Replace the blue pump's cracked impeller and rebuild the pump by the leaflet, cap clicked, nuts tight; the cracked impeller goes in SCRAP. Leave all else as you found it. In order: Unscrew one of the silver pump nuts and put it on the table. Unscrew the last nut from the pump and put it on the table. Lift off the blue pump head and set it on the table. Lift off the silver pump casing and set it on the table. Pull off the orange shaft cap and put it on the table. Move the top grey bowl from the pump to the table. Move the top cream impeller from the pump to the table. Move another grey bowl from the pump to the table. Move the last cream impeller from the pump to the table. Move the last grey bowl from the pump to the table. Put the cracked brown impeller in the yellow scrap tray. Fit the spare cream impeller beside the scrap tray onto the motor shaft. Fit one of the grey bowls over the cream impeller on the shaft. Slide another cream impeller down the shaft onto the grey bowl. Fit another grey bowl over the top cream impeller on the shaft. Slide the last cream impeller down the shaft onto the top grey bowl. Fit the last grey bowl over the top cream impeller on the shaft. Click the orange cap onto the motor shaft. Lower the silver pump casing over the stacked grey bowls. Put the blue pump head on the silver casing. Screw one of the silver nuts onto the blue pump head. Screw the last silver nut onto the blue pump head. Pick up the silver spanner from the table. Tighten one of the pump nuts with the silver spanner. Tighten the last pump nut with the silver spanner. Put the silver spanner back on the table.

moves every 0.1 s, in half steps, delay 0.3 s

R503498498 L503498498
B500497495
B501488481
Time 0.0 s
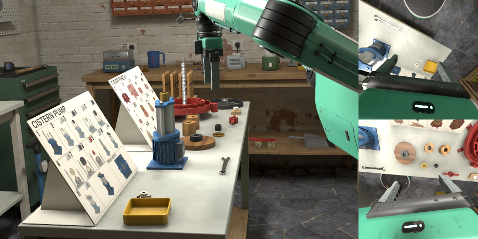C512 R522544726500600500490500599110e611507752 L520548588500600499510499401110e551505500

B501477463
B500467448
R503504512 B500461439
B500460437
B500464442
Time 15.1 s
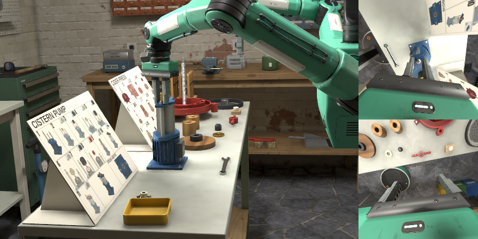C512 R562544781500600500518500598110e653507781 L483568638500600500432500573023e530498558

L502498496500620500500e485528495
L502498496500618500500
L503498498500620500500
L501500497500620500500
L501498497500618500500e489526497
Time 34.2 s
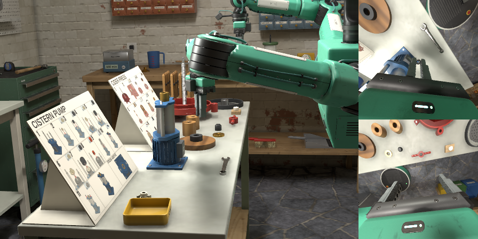C512 R562544781500600500518500598110e653507781 L515588650500600499535499406012e518527556

L513604501500540500500
L507588500500524500500e495542510
L504568500501510502500e497532507
L502544499
L503526498500502500512
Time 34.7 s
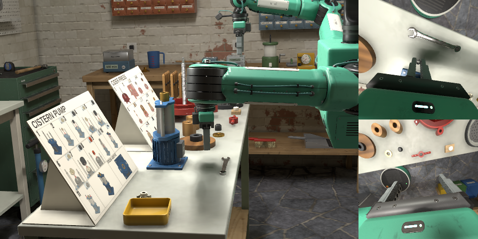C512 R562544781500600500518500598110e653507781 L519615651500600499494499400012e515542559

L501512497500500500500
hold
hold
hold
hold
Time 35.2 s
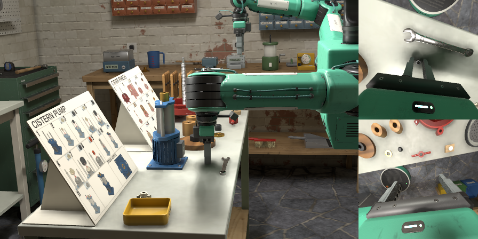C512 R562544781500600500518500598110e653507780 L519622651500600499493499400024e515546560

L502478499
L502456499
L497430499
L491412501500502500500
L484396505
L481392507500502500500
L478390509e508444509
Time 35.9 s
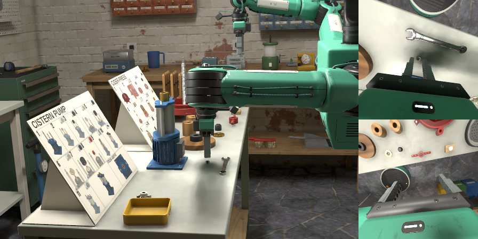C512 R562544781500600500518500598110e653507780 L518612651499600499493499400024e516539559

L474390511500502500500e510442515
L469392515500504500500
L465396515500504500500
L458396517500504500500
L453400520500506500500
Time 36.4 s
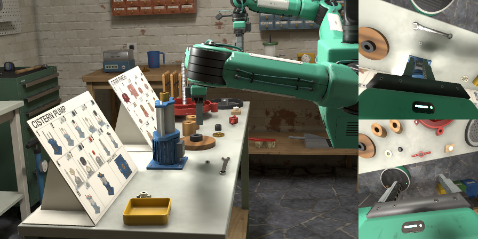C512 R562544781500600500518500598110e653507781 L512584654499600499491499400024e518525561

L440416525500506500500
L429438530500506500500
L429480530500506500500
L440522525501506502500
L465546512
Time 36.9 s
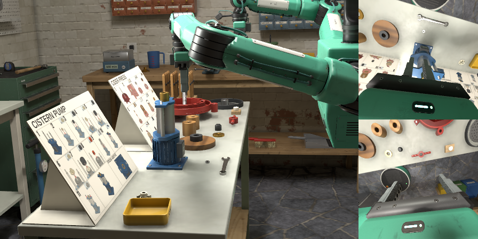C512 R562544781500600500518500598110e653507781 L498559660500600499486499401024e520517572

L489550502
L501538497
L502526496
L502512499500500500500
L502504499
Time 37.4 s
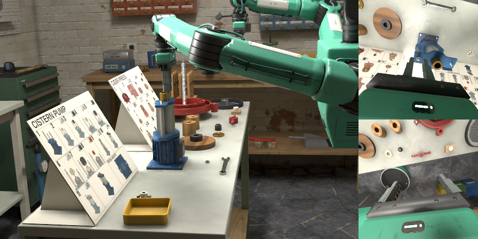C512 R562544781500600500518500598110e653507781 L487566665500600499483499401024e519522577

hold
L502498496500500500476
hold
hold
hold
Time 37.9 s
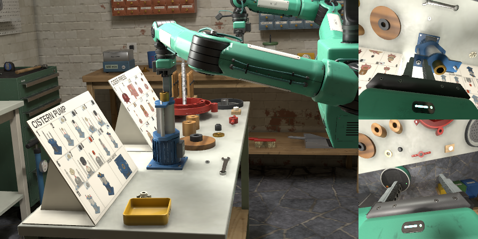C512 R562544781500600500518500598110e654507781 L487568665500600499483499401024e519523577

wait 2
L502498499501454502500e504488502
L502498499501408502500
L503498498500388500500
L502498496500386500500
L502498496500386500500
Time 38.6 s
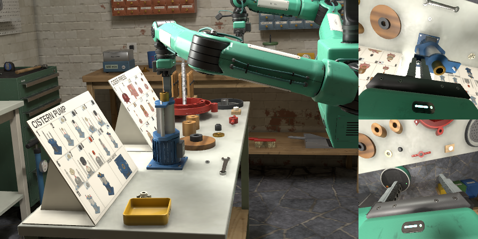C512 R562544781500600500518500598110e653507781 L487568665500600499505499400012e519521577

L502498496500386500500e508482505
L503498498500386500500
L503498498500388500500
L503498498500386500500
L503498498500386500500
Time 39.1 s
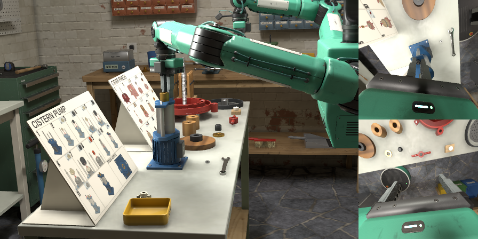C512 R562544781500600500518500598110e653507781 L487568665500600499588500453012e521517577

L503498498500388500500
L505498497500388500500e511474510
L505498497500386500500
L506498499500386500500
L506496499500386500500
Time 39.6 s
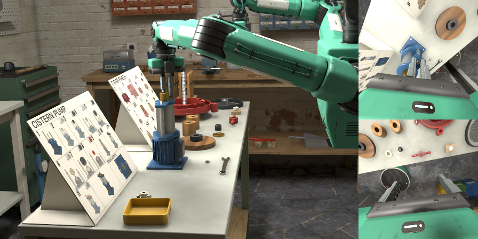C512 R562544781500600500518500598110e653507781 L487568665500600500586500552012e523512577

L506496499499386498500
L506498499499388498500
L507498500500388500500
L507498500500386500500e516474518
L507498500500386500500
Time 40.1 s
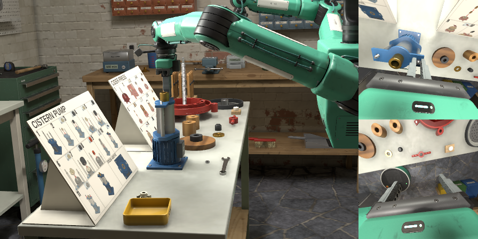C512 R562544781500600500518500598110e654507781 L487568664500600500499500600012e525506579

L507498500500386500500
L507498500502388499500
L507498503502388499500
L507498503502396499511
L507498503502432499500
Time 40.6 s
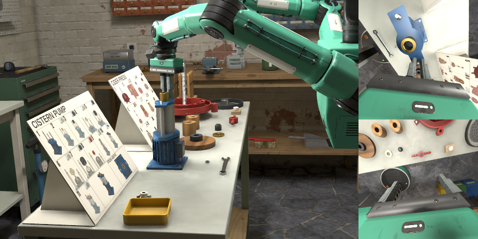C512 R562544781500600500518500598110e653507781 L487568664499600499413499549012e530498582

L504496500500474500500
hold
L500498496500508500500
L500500496500550500500
L502498496500592500500e483524496
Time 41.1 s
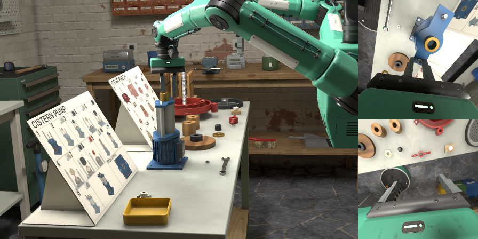C512 R562544781500600500518500598110e654507781 L488568665499600499400499491023e532495584

L501498497500614500500
L501498497500618500500
L502500496500620500500
L502498496500622500500
L501498497500620500500
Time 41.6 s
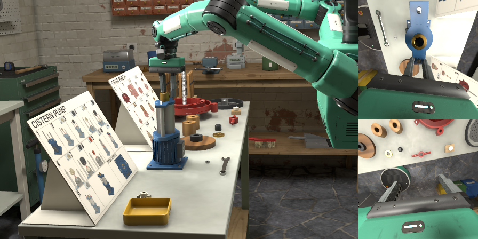C512 R562544781500600500518500598110e653507780 L487568665500600499416500554023e529501581

L501498497500618500500e486526497
L502498496500618500500
L502498496500620500500
L502500496500620500500
L501498497502620499500
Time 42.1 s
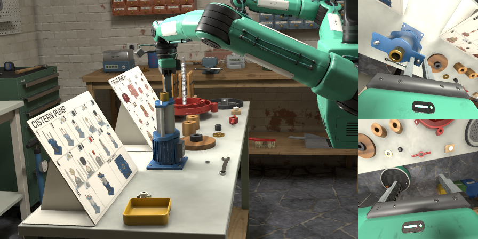C512 R562544781500600500518500598110e653507781 L487568665500600499509501600023e525508579

L501498497502620499500e491522501
L501498497500620500500
L503498498501620502500
L503500498500620500500
L501498497500618500500
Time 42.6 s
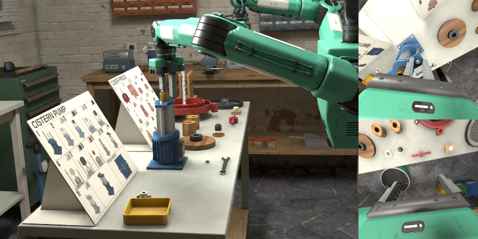C512 R562544781500600500518500598110e653507781 L487568665500600499592500538023e522514578

L501498497500620500500
L502498496500620500500
L502500496500618500500e495516503
L502500496500618500500
L501498497500618500500
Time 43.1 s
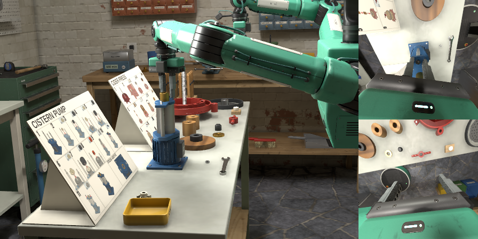C512 R562544781500600500518500598110e653507781 L487568665499600499576500435023e520520577

L501498497500620500500
L501498497500612500477
L502498496500572500500
L503498498500528500500
hold
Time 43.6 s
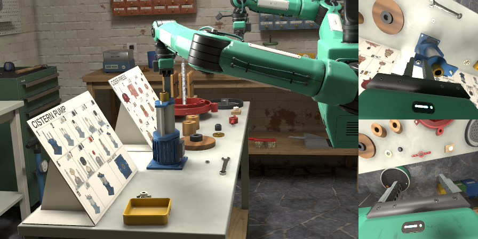C512 R562544781500600500518500598110e654507781 L487568665499600500479500402023e518524577

L503498498500492500500
L503498498500452500500
L503498498500408500500e504486507
L503498498500384500500
L503498498500380500500
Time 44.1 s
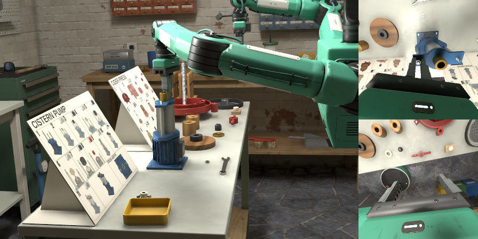C512 R562544781500600500518500598110e654507781 L487568665499600500463499407013e518524577

L501498497500380500500
L501498497500380500500e508482505
L502498496500380500500
L502498496500380500500
L502498496500380500500
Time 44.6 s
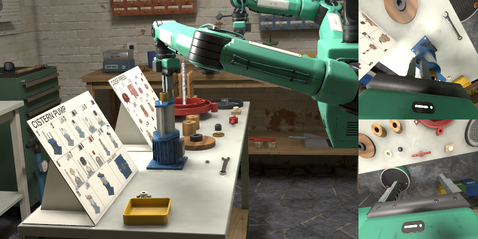C512 R562544781500600500518500598110e653507781 L487568665500600499562500421012e520519577

L502498496500380500500
L503498498500380500500e510478508
L505498497500380500500
L505498497500380500500
L505498497500380500500
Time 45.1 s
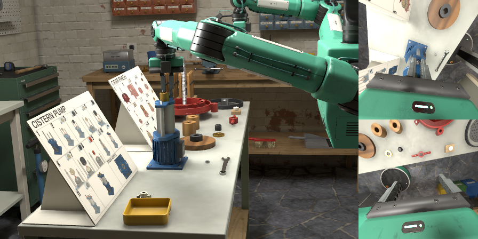C512 R562544781500600500518500598110e653507781 L487568665500600500598500519012e522514577

L506498499500382500500
L506498499499382498500e512476516
L506498499499380498500
L507498500500380500500
L507498500500382500500
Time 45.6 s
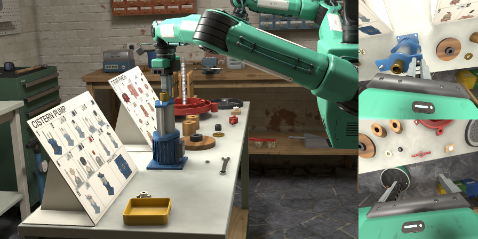C512 R562544781500600500518500598110e653507781 L487568664499600500529500596012e524508578

L507498500500380500500
L507498500499380498500
L508498502501382497500e518474522
L507498503502382499500
L507498503500388500500
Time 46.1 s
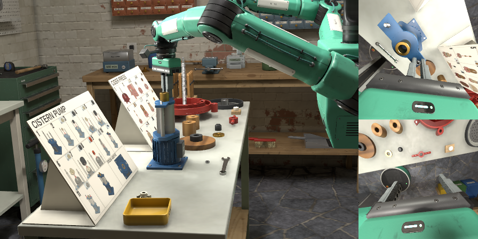C512 R562544781500600500518500598110e653507781 L487568664499600499428500569012e528501581

L507498503500428500500
hold
hold
hold
L507498503502502499511
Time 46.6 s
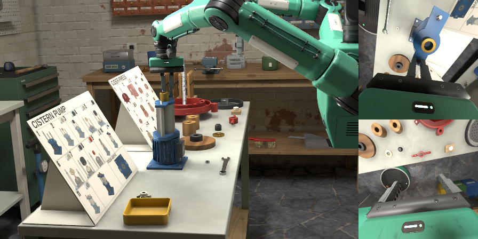C512 R562544781500600500518500598110e653507781 L487568664499600499400499491012e532495584

hold
hold
hold
L500498496500526500500
L500498496500572500500
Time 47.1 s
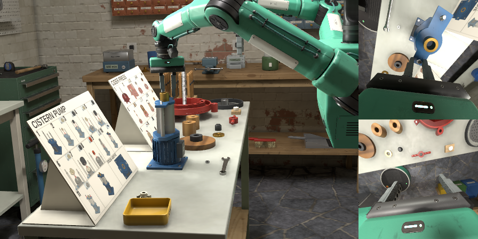C512 R562544781500600500518500598110e654507781 L488568665500600499400500491023e532495584

L502498496502606499500
L502498496502618499500
L501500497501618502500
L501498497501620502500
L502498496500620500500e486526497
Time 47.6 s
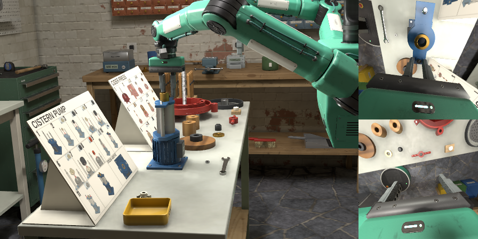C512 R562544781500600500518500598110e653507781 L488568665500600499410501544023e529500581

L502498496500620500500
L502498499500620500500
L501500497500618500500
L501498497501618502500
L502498496501620502500
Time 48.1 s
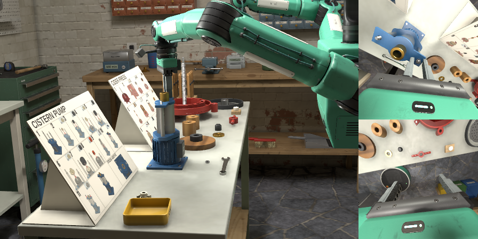C512 R562544781500600500518500598110e653507781 L487568665500600499499501600023e525507579

L502498496500620500500
L502500496500620500500e490522504
L501498497500618500500
L502498496500620500500
L503498498500620500500
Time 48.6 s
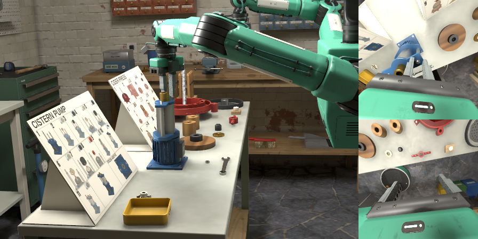C512 R562544781500600500518500598110e653507781 L487568665500600499588501548023e522514577

L501500497500620500500
L501500497500618500500
L501498497500620500500e496516505
L502498496500622500500
L502496496500620500500
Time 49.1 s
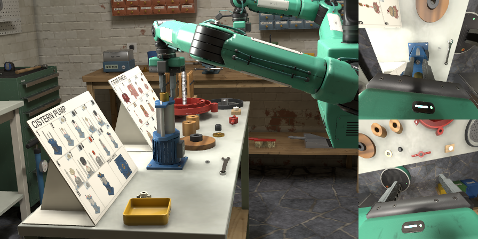C512 R562544781500600500518500598110e653507781 L487568665499600500583500444023e520519577

L502498496500618500500
L501500497500618500500
L503500498500594500477
L502498499500548500500
hold
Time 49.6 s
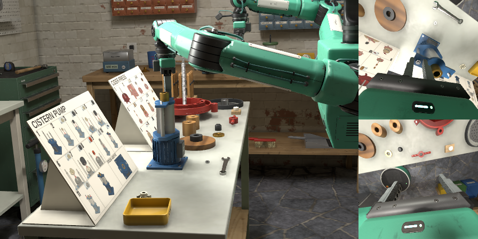C512 R562544781500600500518500598110e653507781 L487568665499600500489500401023e518524577

hold
L502498499500474500500
L502498499500428500500e504484507
L503498498500394500500
L503498498500380500500
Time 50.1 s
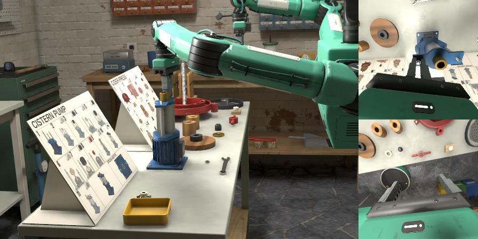C512 R562544781500600500518500598110e653507780 L487568665500600500460500408012e518524577

L502498496500380500500
L502498496500382500500
L503498498500380500500
L503498498500380500500
L503498498500380500500e509478506
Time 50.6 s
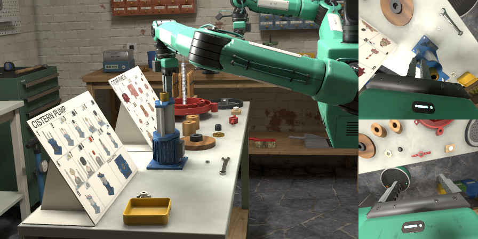C512 R562544781500600500518500598110e654507781 L487568665500600500553500415012e520520577

L503498498500382500500
L503498498500382500500
L503498498500380500500
L505498497500380500500
L505498497500382500500
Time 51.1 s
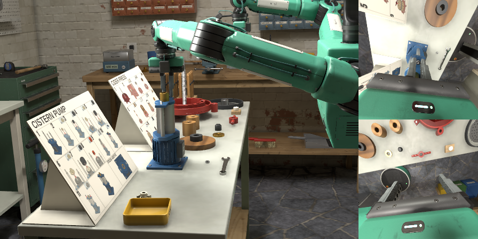C512 R562544781500600500518500598110e653507781 L487568665500600500600500508012e521515577

L506498499500380500500e513472513
L506498499499382498500
L506498499499382498500
L506498499499380498500
L506498499500380500500
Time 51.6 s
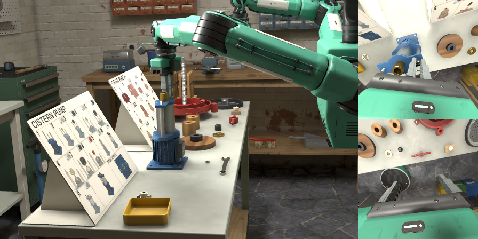C512 R562544781500600500518500598110e653507781 L487568664499600500539500592012e524508578

L507498500500380500500
L507498500500380500500
L507498500500380500500e518472522
L507498503501380497500
L507498503501380497500
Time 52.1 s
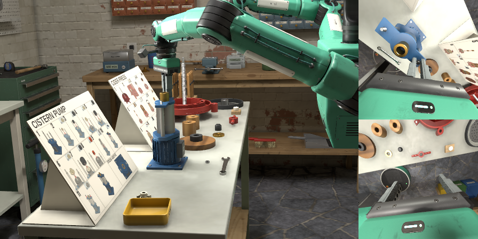C512 R562544781500600500518500598110e653507781 L487568664499600500436500577012e528502580

L507498503500408500511
L507498503500454500500
hold
L501498494502500499500
L501498494502526499500
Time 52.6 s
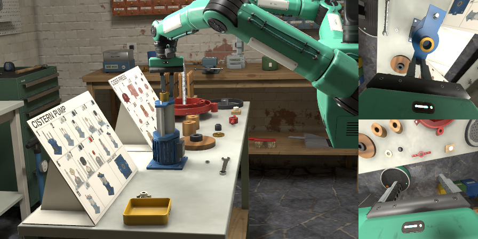C512 R562544781500600500518500598110e654507781 L487568665499600499400499492023e532496584

L501498497500572500500
L501498497500606500500
L501498497500618500500
L501498497500620500500
L502498496501620502500e485526495
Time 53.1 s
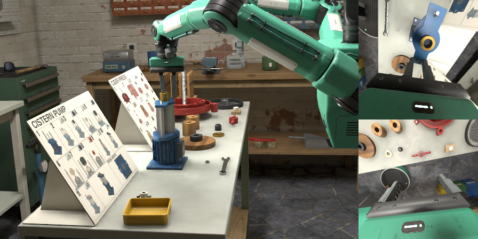C512 R562544781500600500518500598110e653507781 L487568665500600499403500524023e529499582

L502498496501620502500
L502498496500620500500
L501498497500620500500
L501500497500618500500
L502500496500620500500
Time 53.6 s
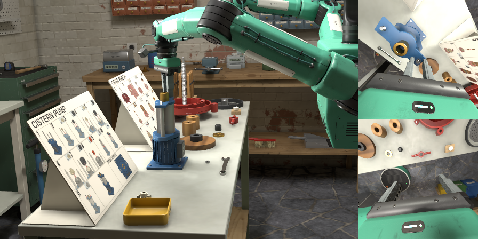C512 R562544781500600500518500598110e653507781 L488568665499600499477500597023e525506579

L502498496500620500500e490522499
L502498496500618500500
L503498498500618500500
L501500497500618500500
L501500497500620500500
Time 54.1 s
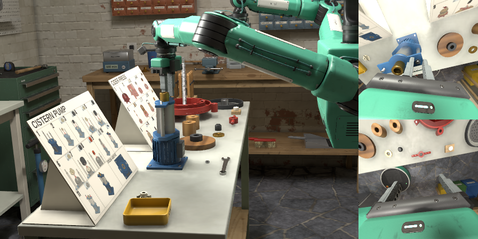C512 R562544781500600500518500598110e653507781 L487567665500600499576501565023e522512577

L501498497500620500500
L502498496500620500500e495518503
L502498496500620500500
L502498496500620500500
L501498497500620500500
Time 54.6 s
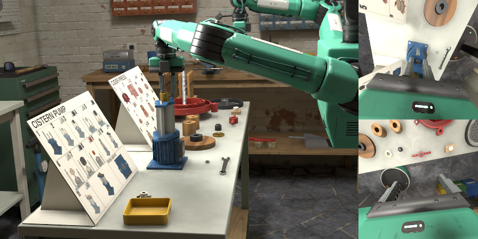C512 R562544781500600500518500598110e653507781 L487568665499600499593500463023e520518577

L501498497500620500500
L502498496500620500500
L502500496499620498500e497512507
L502498499500594500477
L502498499500548500500
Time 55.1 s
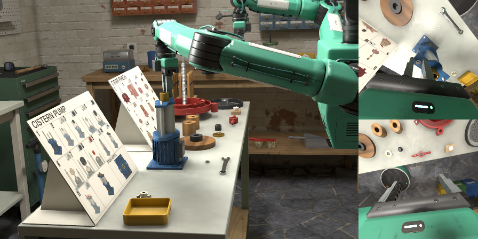C512 R562544781500600500518500598110e653507780 L487568665499600500511500401023e519523577

hold
hold
hold
hold
L503498498500450500500
